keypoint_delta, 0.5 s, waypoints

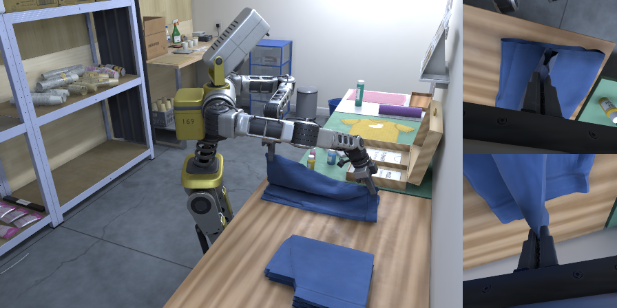R 519 787 1279, 43 90 -9, 43 -11 90, 3. L 148 734 1474, 0 100 0, 43 0 90, 3. Base. Camera 893, -1 44 90, 100 3 0

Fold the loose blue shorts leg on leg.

R509519528505499507501499499 L517535542499501496503501504 B500500500
